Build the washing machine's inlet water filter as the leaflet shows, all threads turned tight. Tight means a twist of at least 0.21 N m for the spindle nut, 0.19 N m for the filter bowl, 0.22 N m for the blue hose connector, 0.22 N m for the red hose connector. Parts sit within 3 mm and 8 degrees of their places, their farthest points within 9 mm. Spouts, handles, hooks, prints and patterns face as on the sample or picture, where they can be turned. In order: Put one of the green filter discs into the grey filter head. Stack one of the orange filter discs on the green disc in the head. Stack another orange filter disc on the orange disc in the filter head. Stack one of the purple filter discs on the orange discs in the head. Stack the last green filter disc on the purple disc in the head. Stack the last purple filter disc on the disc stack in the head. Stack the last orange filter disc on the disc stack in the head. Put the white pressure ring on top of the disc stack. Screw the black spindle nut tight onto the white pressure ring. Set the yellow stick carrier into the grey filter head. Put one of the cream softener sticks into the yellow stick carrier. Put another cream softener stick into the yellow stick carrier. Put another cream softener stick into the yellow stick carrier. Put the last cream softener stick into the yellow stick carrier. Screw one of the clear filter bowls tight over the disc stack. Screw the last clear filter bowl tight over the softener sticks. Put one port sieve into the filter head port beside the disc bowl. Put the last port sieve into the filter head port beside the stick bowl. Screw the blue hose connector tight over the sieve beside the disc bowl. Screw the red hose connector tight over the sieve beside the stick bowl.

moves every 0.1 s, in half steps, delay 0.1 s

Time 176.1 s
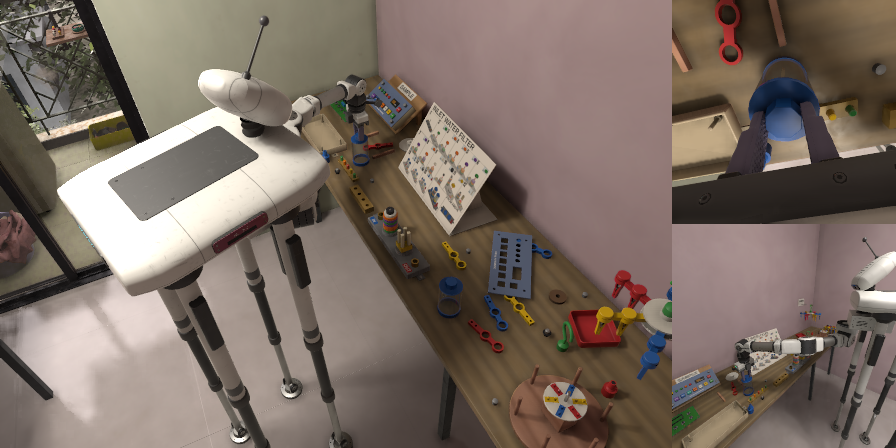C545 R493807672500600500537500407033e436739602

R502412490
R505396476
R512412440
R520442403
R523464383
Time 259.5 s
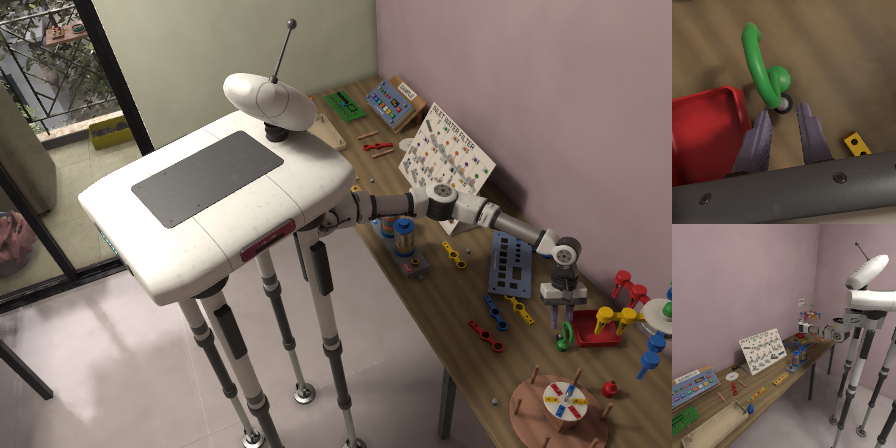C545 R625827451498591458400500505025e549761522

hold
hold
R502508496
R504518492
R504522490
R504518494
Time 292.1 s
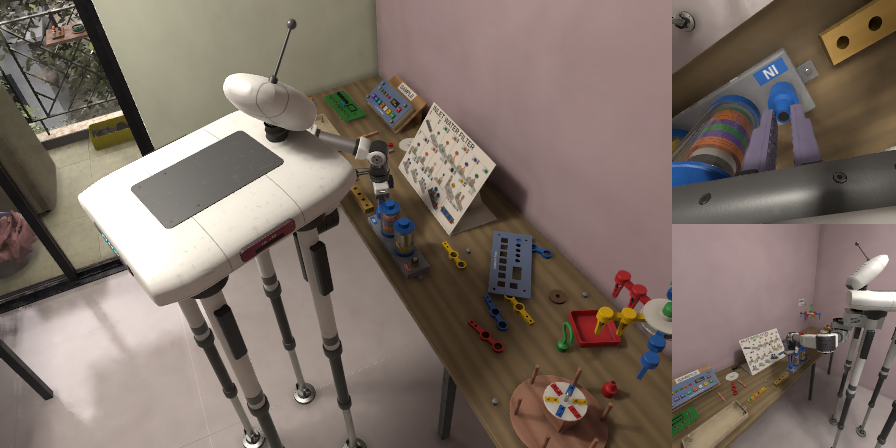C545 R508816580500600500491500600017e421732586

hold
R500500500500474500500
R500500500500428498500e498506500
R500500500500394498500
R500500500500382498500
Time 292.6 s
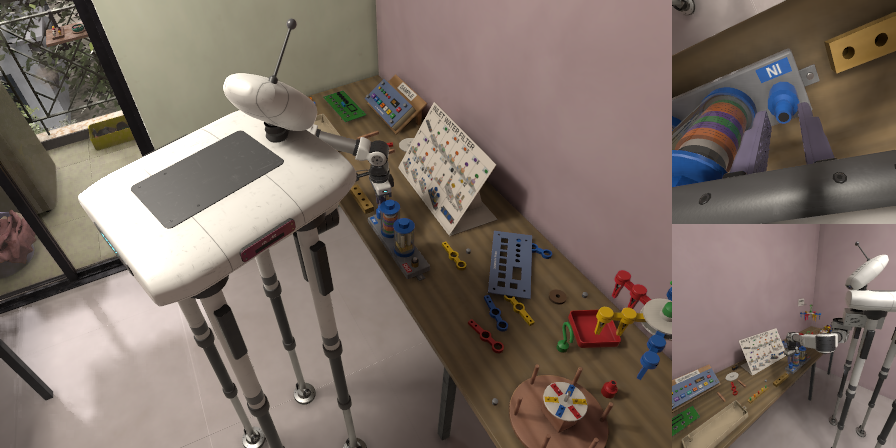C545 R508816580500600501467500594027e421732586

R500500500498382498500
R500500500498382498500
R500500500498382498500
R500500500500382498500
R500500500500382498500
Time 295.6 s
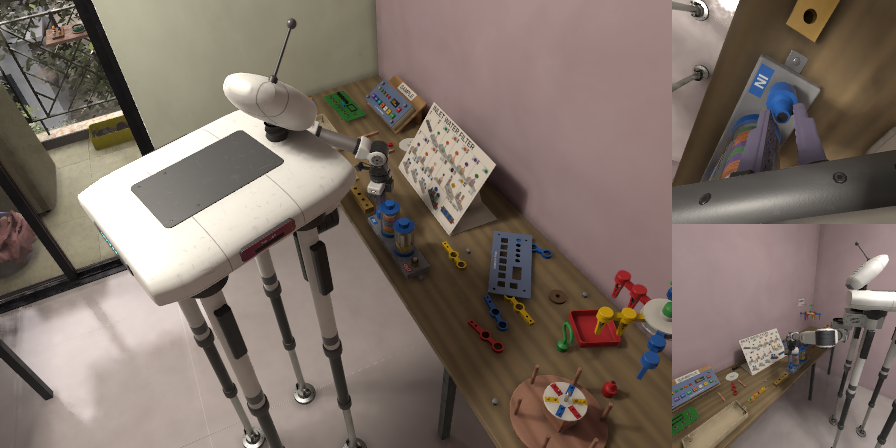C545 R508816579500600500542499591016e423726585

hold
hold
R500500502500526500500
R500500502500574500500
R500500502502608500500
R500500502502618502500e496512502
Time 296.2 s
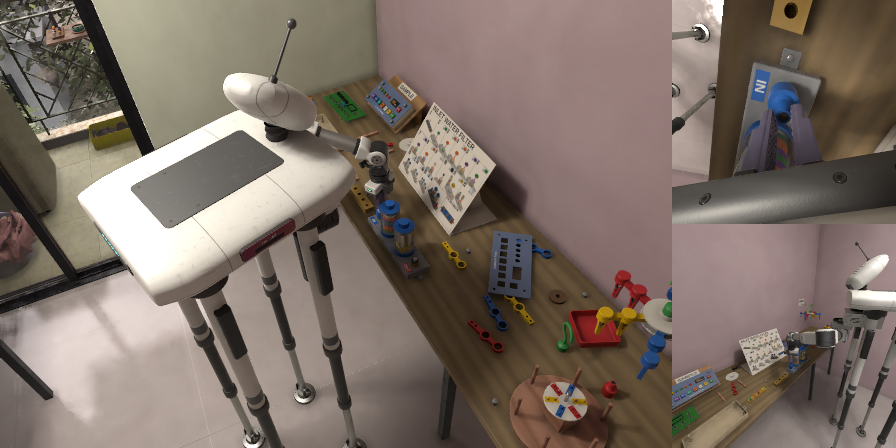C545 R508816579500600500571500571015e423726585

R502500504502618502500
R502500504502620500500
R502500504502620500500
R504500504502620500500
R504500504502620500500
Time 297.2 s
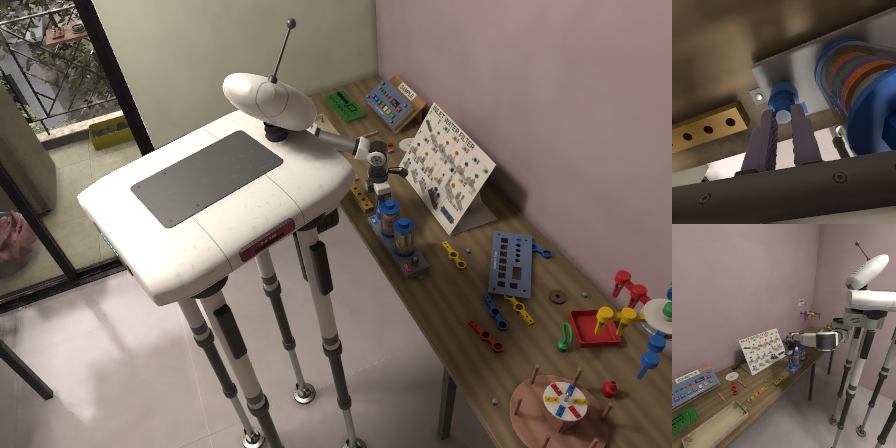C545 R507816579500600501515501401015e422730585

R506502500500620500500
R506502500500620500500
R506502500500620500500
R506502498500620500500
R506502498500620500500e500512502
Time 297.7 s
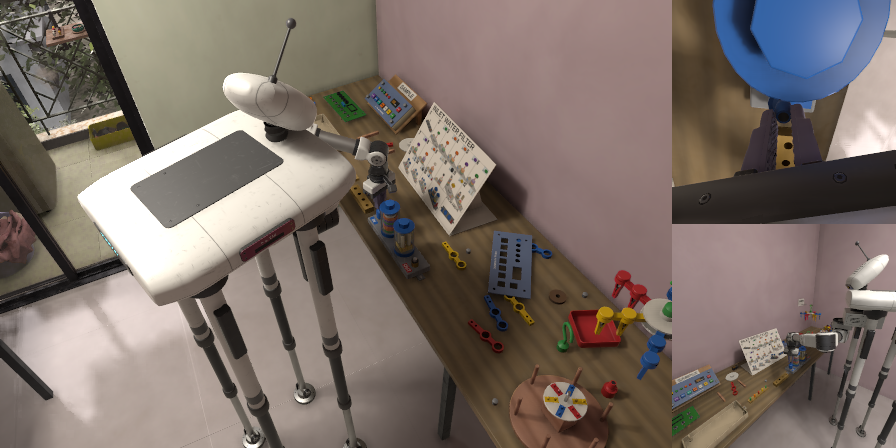C545 R507816580500600501418500443015e421730585

R506502498500620500500
R504502498500620500500
R504502498500620500500
R504502498500620502500
R504502498500620502500
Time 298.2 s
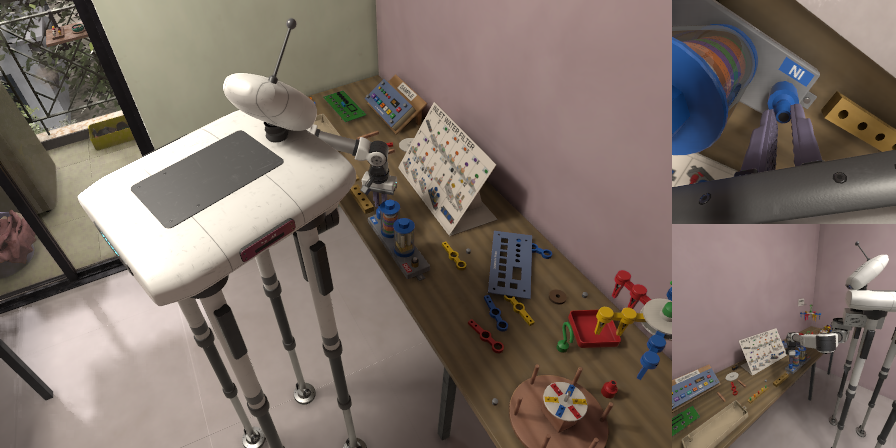C545 R507816580500600501412500548015e421731585

R502502498500620502500
R502502498500620500500e496510500
R502502498500594500500
R502502500500546500500
hold
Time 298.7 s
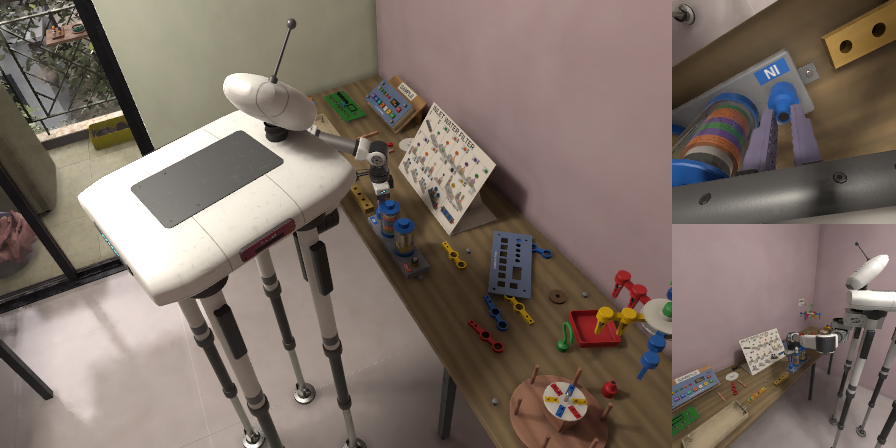C545 R508816580500600500489500599014e421732586

hold
R500502500500500500513
hold
hold
hold
hold
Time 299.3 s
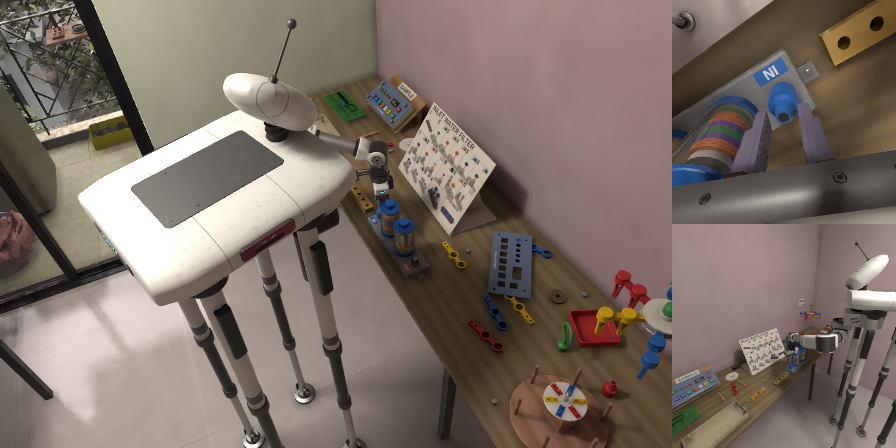C545 R508817580500600500491500600027e421732586

hold
R500500500500492500500
R500500500500450500500
R500500500500406498500
R500500500500386498500
R500500500500382498500
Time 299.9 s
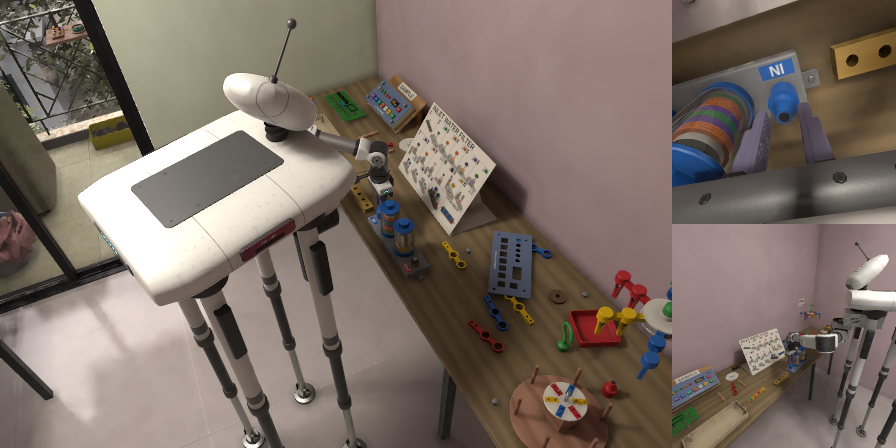C545 R508817580501600501456500590027e421732586

R502500500498382498500
R500500500498382498500
R500500500500382498500
R500500500500382498500
R500500500498382498500
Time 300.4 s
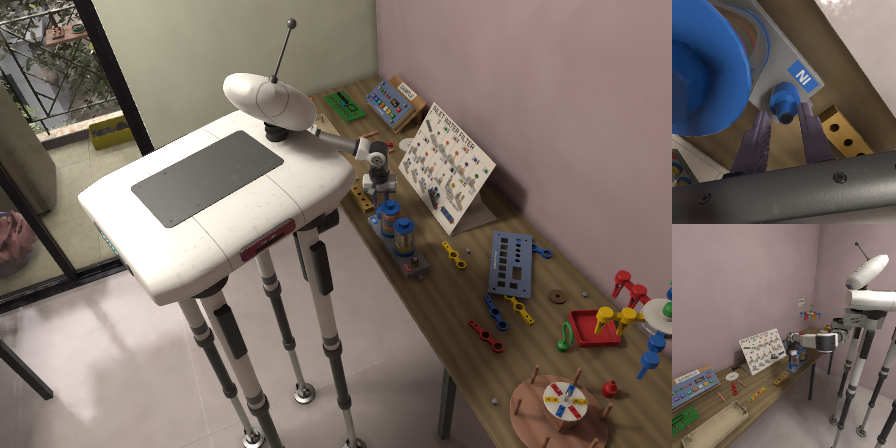C545 R508817580500600501400500501027e421731586

R500500500498382498500e498504500
R500500500500382498500
R500500500500382498500
R500500500498382498500
R500500500498382498500
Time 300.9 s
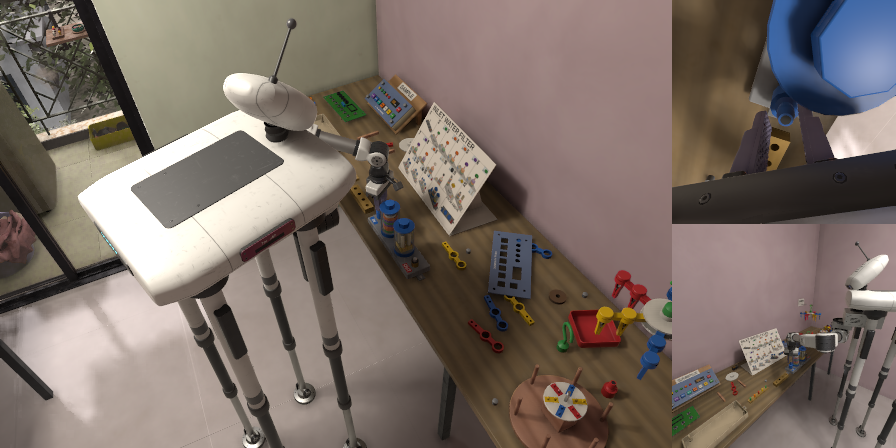C545 R508817580500600501454501411027e422731586

R500500500500382498500
R500500500500382498500
R500500500498382498500
R500500500498382498500
R500500500500382498500
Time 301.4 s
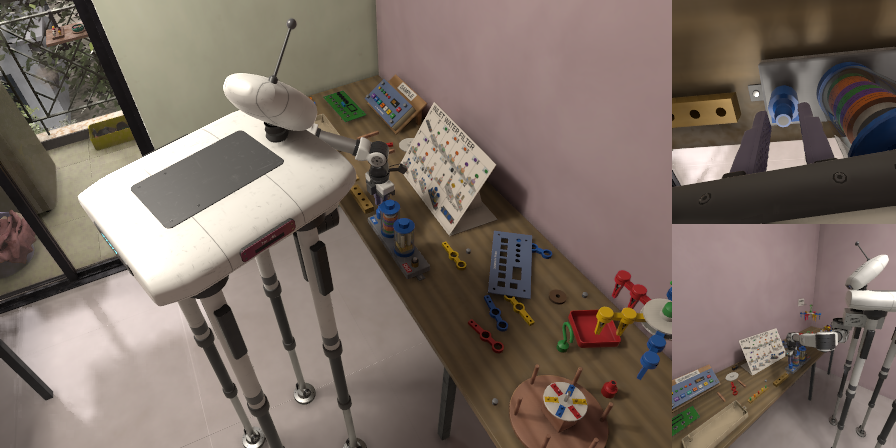C545 R508817580501600500559500420027e422730585

R500500500500382498500
R500500500498382498500
R500500500498380498500
R500500500500380500500e502502502
R500500500500382500500
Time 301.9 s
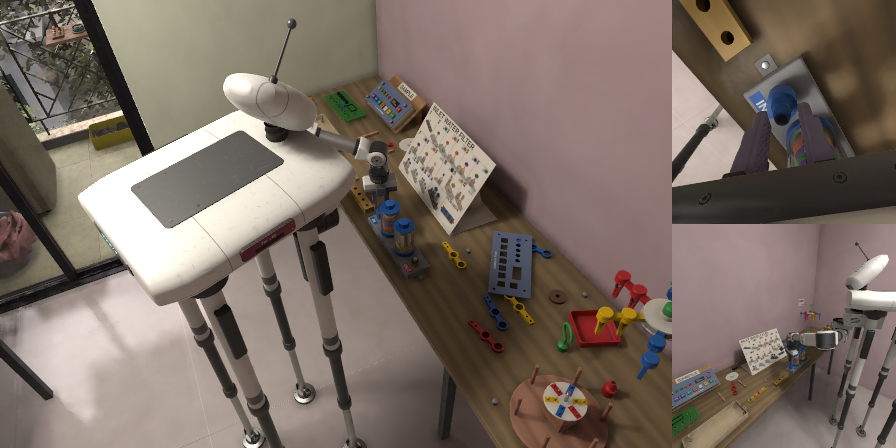C545 R508817580501600500598499518027e422728585

R500500500500382498500
R500500500498390498500
R500500500498432498500
R500500500500476500480
hold
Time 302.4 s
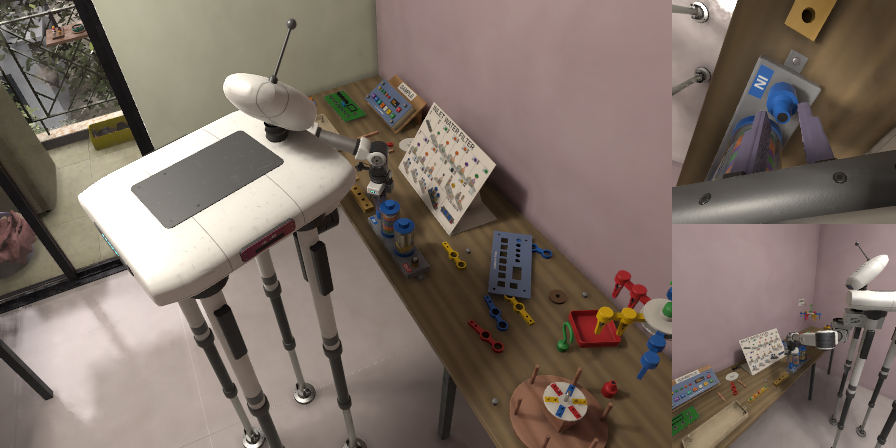C545 R508817580501600500542500591027e422728585

hold
hold
hold
hold
R500500502500508500500
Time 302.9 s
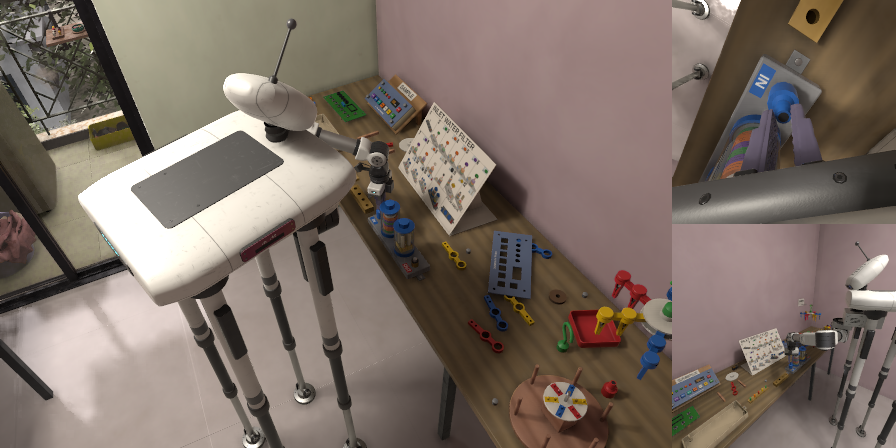C545 R508817579500600500541500591015e422728585

R500500502500544500500
R500500502502584500500
R500500502502602500500
R502500502502606502500
R502500504502608502500
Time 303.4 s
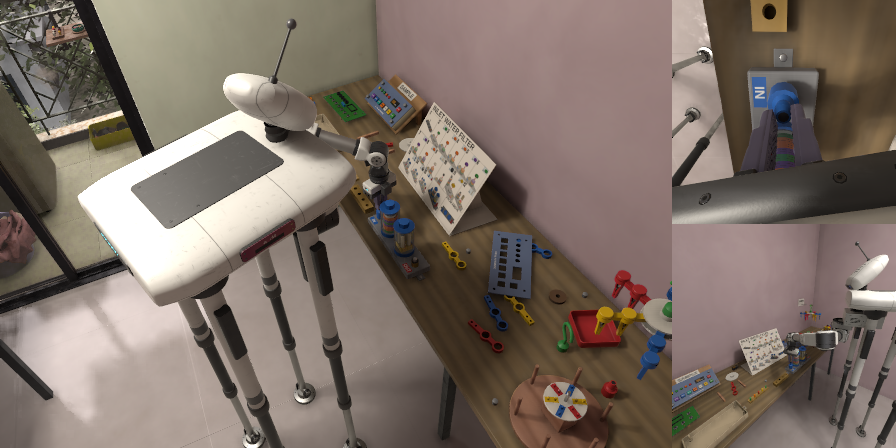C545 R508817579500600500586500551015e422728585

R502500504502608500500
R502500504502608500500
R504500504502608500500
R504500504502608500500e494508500
R504500504502608498500
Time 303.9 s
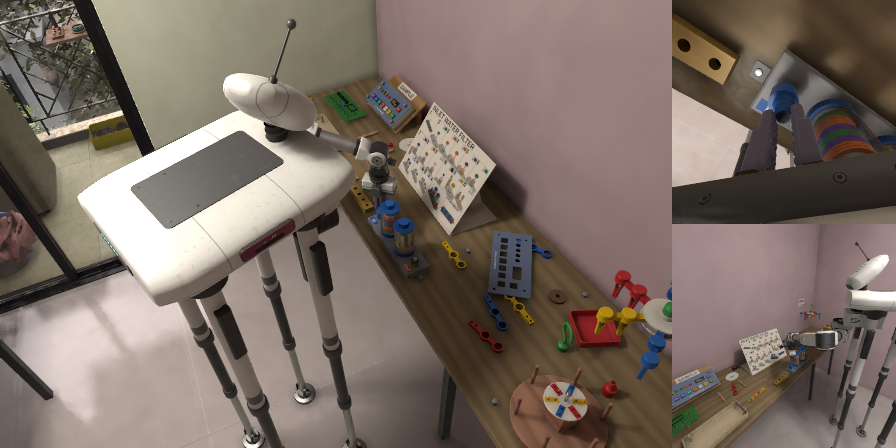C545 R507817579499600500590501456015e422729585

R506500504502608498500
R506500502502608500500
R506502502500608500500
R506502502500608500500
R506502502500608500500
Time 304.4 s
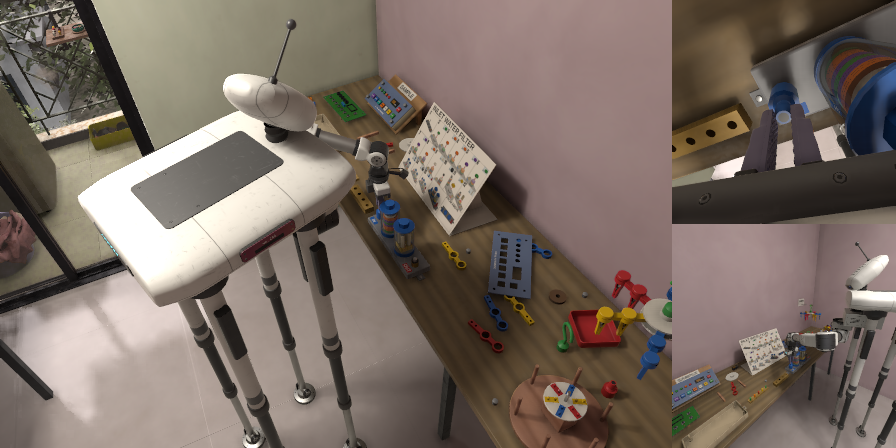C545 R507817579499600500511500401015e422730585

R506502500500608500500
R506502500500608498500
R506502500500602498500e496510500
R506502500500564498500
R506502500500524498500
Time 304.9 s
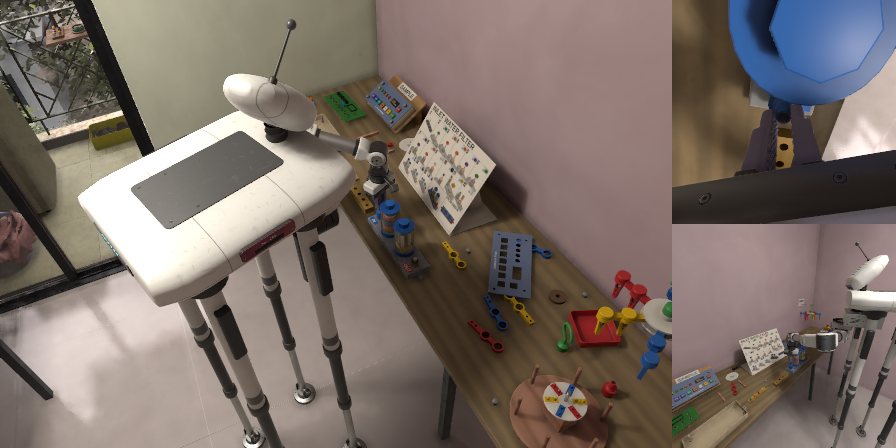C545 R507817580500600500426500432015e421730585

hold
hold
R506502498500500498530
hold
hold
hold
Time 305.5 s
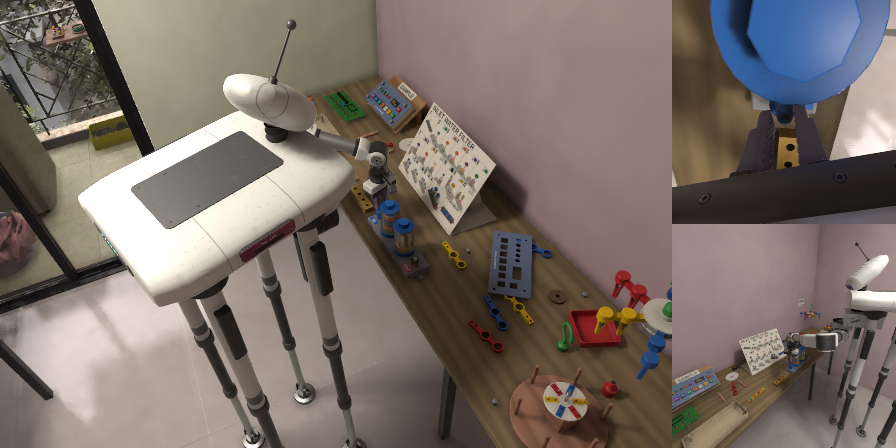C545 R508817580500600501423501436027e421731585

R500500500
hold
R500500500500498500500
R500506500496490496500
R498512500490478492500
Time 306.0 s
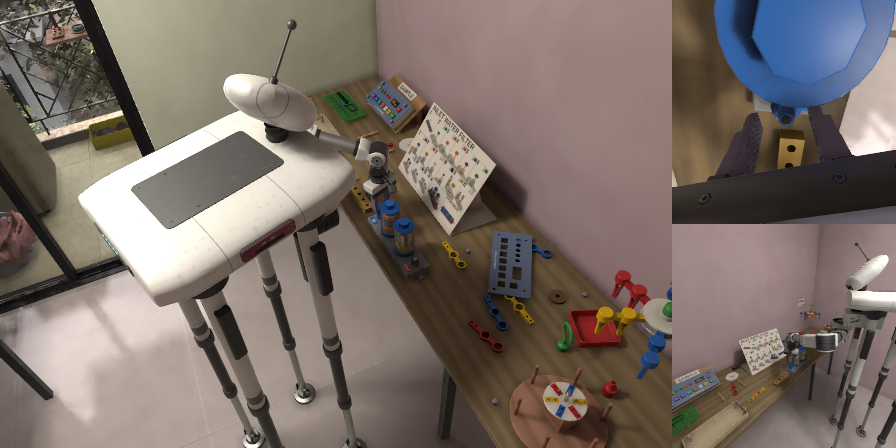C545 R508817580501600500424501435045e421731585

R498520500488470486500
R500526502490468484500
R500528500492478490500
R500528500
R502518500
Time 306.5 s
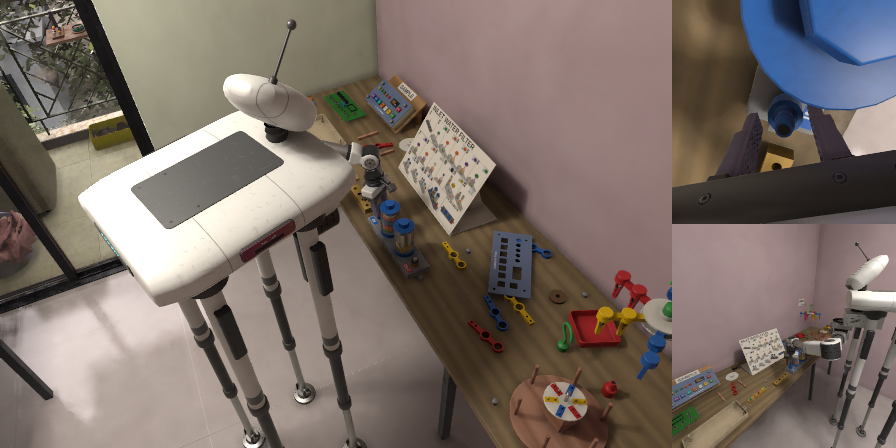C545 R508823580512599492441501419045e414739583

R500506500500500500478
hold
hold
hold
hold
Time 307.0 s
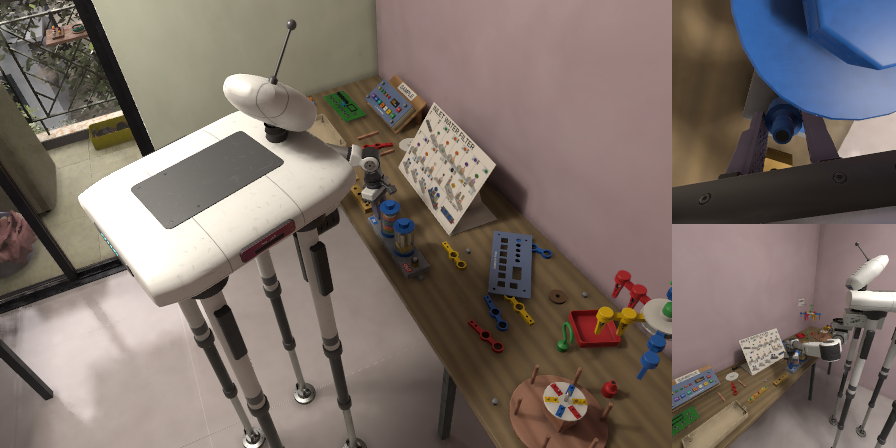C545 R508825579511599492441500419032e415740583

hold
R502500502502502500500
R502500502502514500500
R502500502502526500500
R502500502500532500500
R502500502500532500500
R502500502502520500500
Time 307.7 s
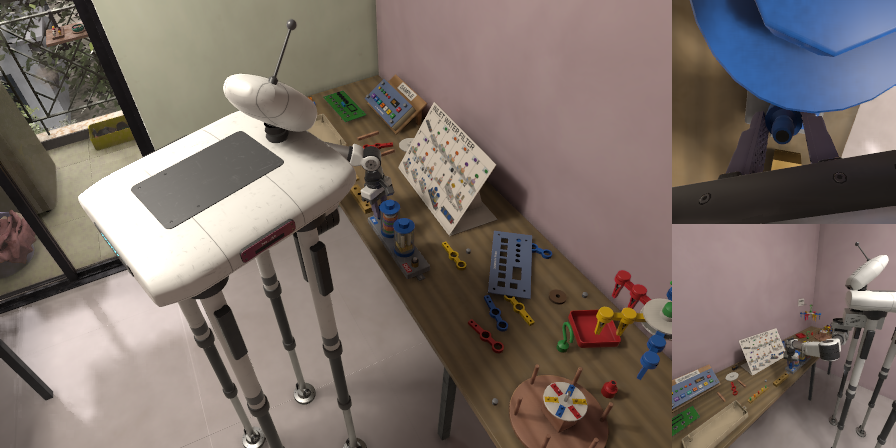C545 R508825579510599490428500431032e415740584

R502500502502510500500
hold
hold
R502500504502520498500
R502500504502538498500
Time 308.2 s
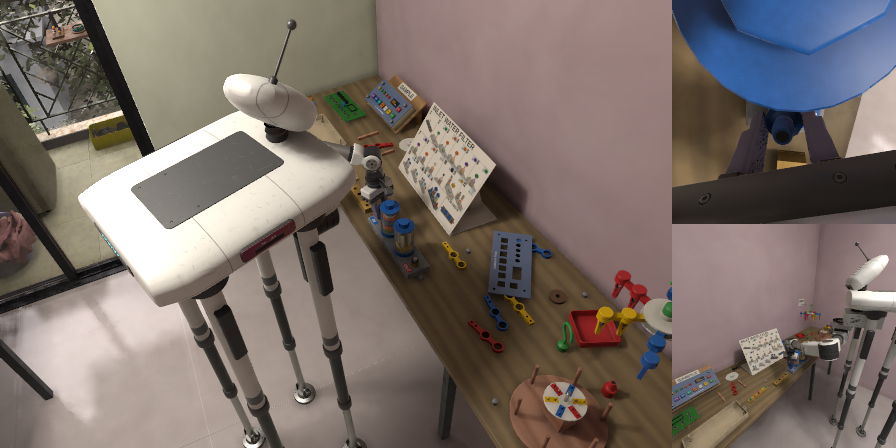C545 R508825579509599489423500436032e416740584

R502500504502544500500
R502500504502542500500e508506506
R502498504502528500500
hold
hold
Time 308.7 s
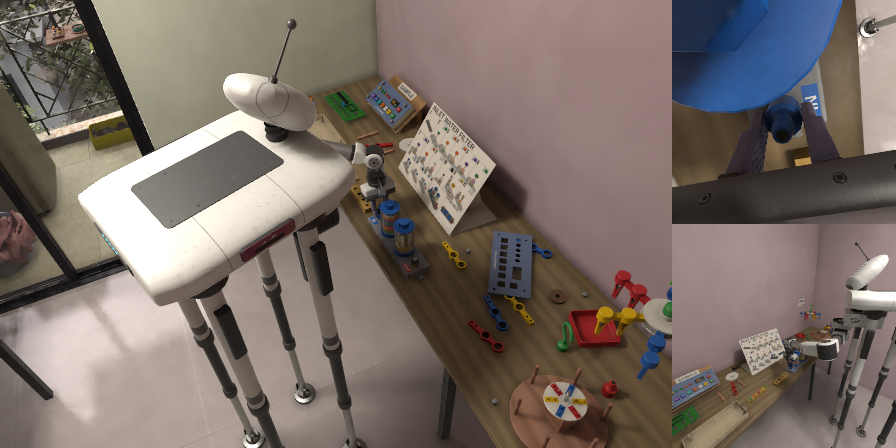C545 R507825579505599488408500462033e418740585

R504500502500514500500
R504500502500528500500
R502498502502532498500
R502498502502532498500
R504498502500534500500
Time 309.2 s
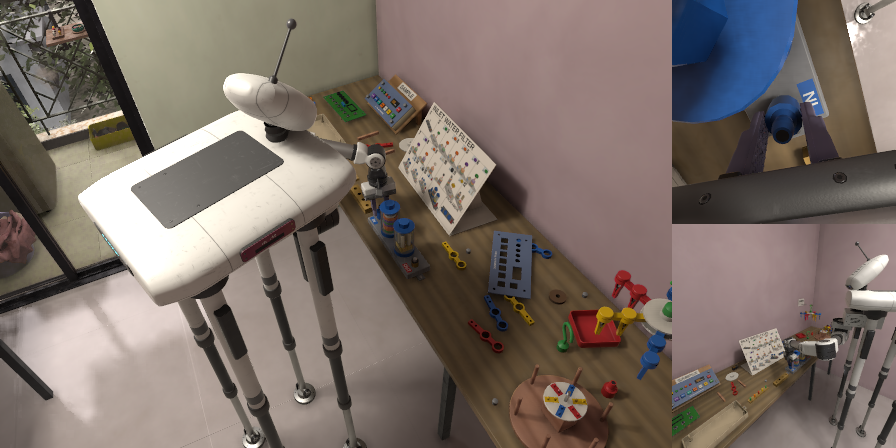C545 R507825579503599487402500479032e419740586

R504500502500532500500
R504500502502520498500
R504500504502510498500
hold
hold
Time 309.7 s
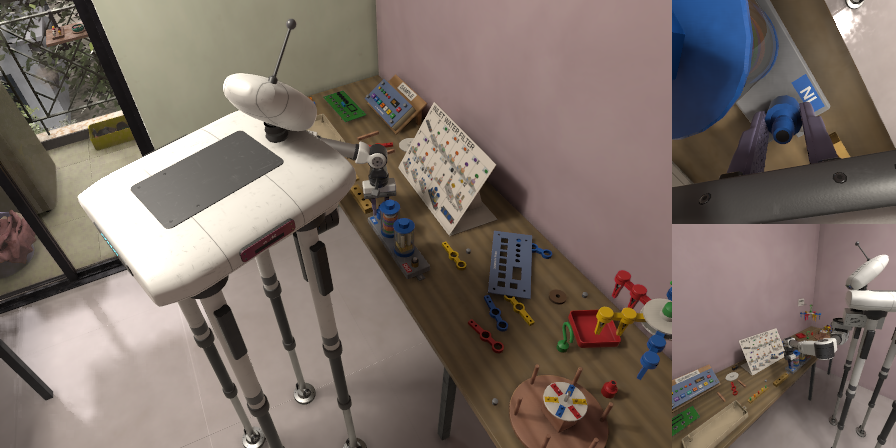C545 R507825579501599486400500496031e421740587

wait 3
R504500502502504498500
R504500502502506498500
hold
hold
R504500502500504500500
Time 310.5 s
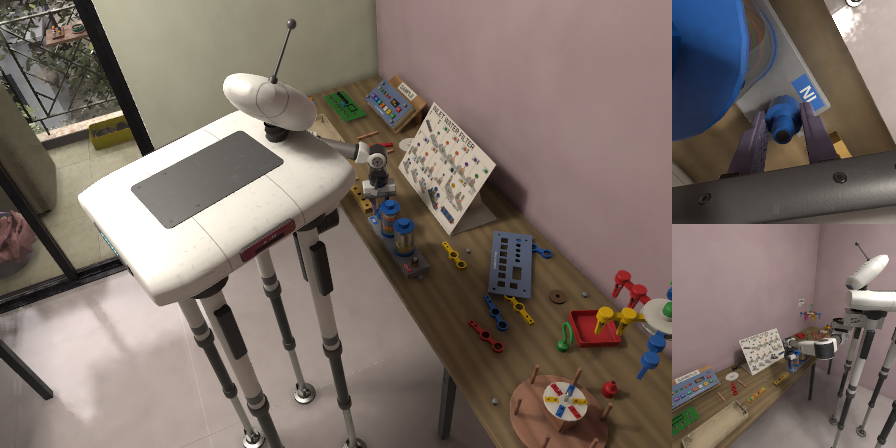C545 R507825579501599487400500497031e421740587

R504500502500506500500
hold
hold
hold
R504500502502506498500
hold
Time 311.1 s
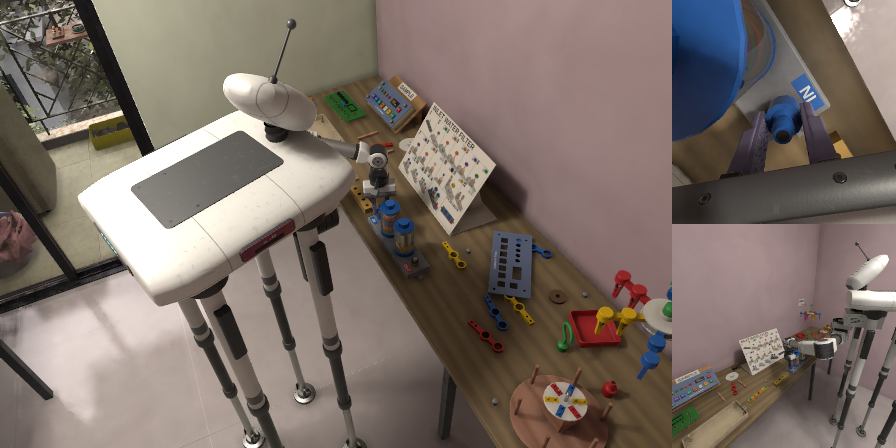C545 R507825579500599486400500499031e421740587

hold
hold
R504500502500506498500
hold
hold
hold
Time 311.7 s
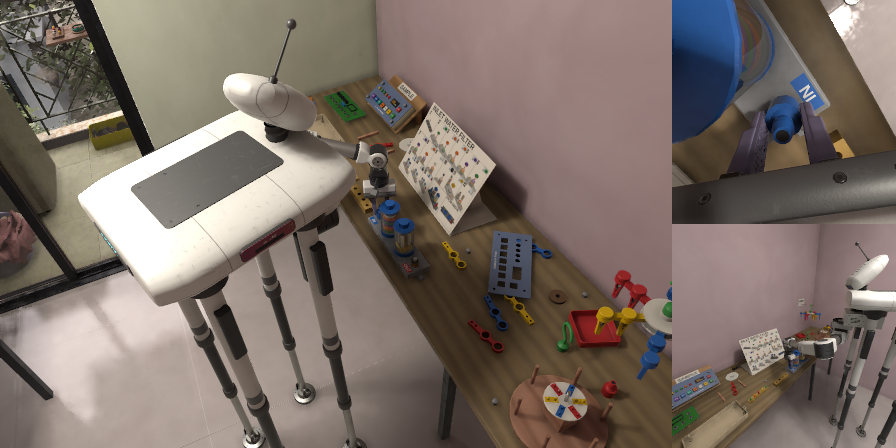C545 R507825579500599486400500501031e421740587

hold
R504500502500506498500
hold
hold
R504500502502504500500
R504500502502506500500
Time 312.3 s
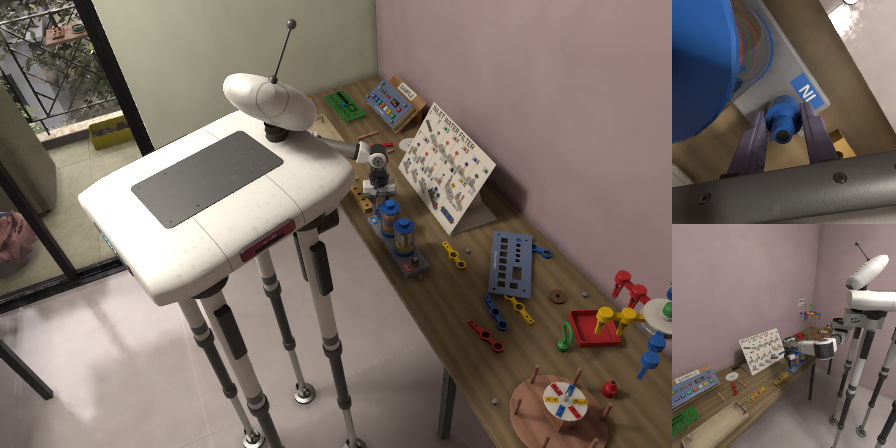C545 R507825579500599486400500502031e421740587

hold
hold
R504498502500504498500
hold
R504498502500506498500
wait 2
